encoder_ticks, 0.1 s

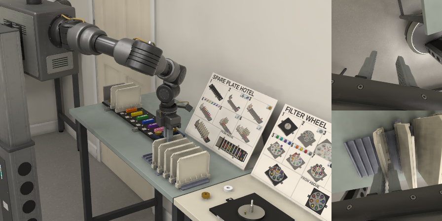R joints 95 90 -123 117 -64 -13 -56, 284 -547 103, 0 0 -100, -17 -98 0, 7. L joints 108 61 -122 127 -72 -3 -70, 394 391 198, 0 0 -100, -68 -73 0, 40. Torso joints 874. Base. Camera -912 -1887 947, 62 70 -37, 75 -66 0
3123,3072,645,3375,1321,1905,1408,7,3273,2738,663,3490,1228,2019,1254,40,874,0,0,2048

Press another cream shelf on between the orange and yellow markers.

3139,3082,666,3392,1284,1911,1420,0,3273,2738,663,3491,1228,2019,1254,40,874,0,0,2048
